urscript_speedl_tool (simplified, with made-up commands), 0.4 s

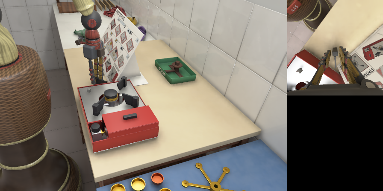R -197 586 940, 0 100 0, 41 0 91, 32. Base. Camera 632, 3 58 81, 100 -5 0

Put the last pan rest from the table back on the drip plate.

speedl(in_tool([0.000, 0.000, 0.000, 0.00, 0.00, 0.00]), a=5)
rq_move(237)
set_base([0.000, 0.000, 0.000])
